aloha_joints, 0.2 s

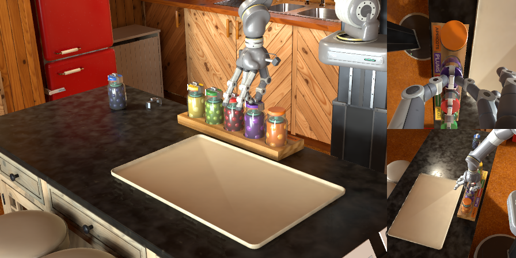R joints 42 20 9 131 -15 33 -23, 386 -219 174, 0 0 -100, 97 -23 0, 14, tips 0 -20 175, 30 107 170, 0 17 178, -30 107 169. Torso joints 922. Base. Camera 1980 683 816, -75 -55 -38, -57 82 -5
[0.733, 0.354, 0.157, 2.295, -0.267, 0.578, -0.400, 0.09, 0.000, -0.020, 0.175, 0.030, 0.107, 0.170, 0.000, 0.017, 0.178, -0.030, 0.107, 0.169, 0.922, 0.000, 0.000, 0.000]

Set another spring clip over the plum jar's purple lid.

[0.733, 0.355, 0.157, 2.295, -0.267, 0.577, -0.399, 0.15, 0.000, -0.024, 0.175, 0.030, 0.107, 0.169, 0.000, 0.022, 0.178, -0.030, 0.108, 0.169, 0.922, 0.000, 0.000, 0.000]
